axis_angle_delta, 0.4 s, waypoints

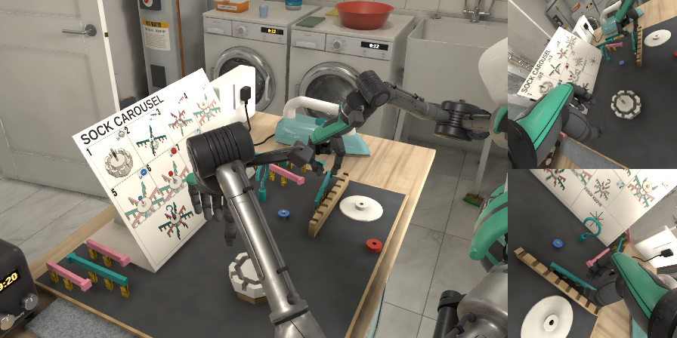R 466 -157 87, -13 -2 -99, 98 13 -13, 17, tips 15 31 124, 24 62 125, 6 63 125, -10 40 66, -22 39 60. L 489 256 199, 0 -1 -100, -61 79 -1, 45, tips 15 -17 124, 21 -77 126, 4 -77 125, -12 -78 122, -28 -79 109. Base. Camera 184 739 648, 40 -75 -52, -88 -47 0

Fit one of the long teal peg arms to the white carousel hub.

right position: 0.2 0.1 -3.0; gripper: 1.7; thumb: 0.0 0.1 0.0; index: 0.1 0.0 0.0; middle: 0.0 -0.1 0.0; ring: 0.0 0.0 -0.1; little: 0.0 0.0 0.0
left position: 0.0 0.0 0.0; gripper: 4.6; thumb: 0.0 0.0 0.0; index: 0.0 0.0 0.0; middle: 0.0 0.0 0.0; ring: 0.0 0.1 0.0; little: 0.0 0.0 0.0
base: 0.0 0.0 0.0
